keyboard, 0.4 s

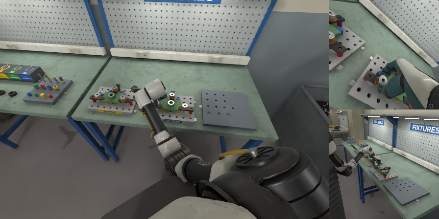R -43 586 541, -1 100 0, 11 1 99, 24, tips 16 27 124, 24 65 125, 6 65 125, -10 41 57, -21 40 53. Base. Head -30 50. Camera 1535, 0 77 64, 100 0 0

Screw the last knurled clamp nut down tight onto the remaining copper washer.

> e47 x15 thumb 0 -4 1 index 0 2 1 middle 0 1 0 ring -1 1 0 little 0 1 -1
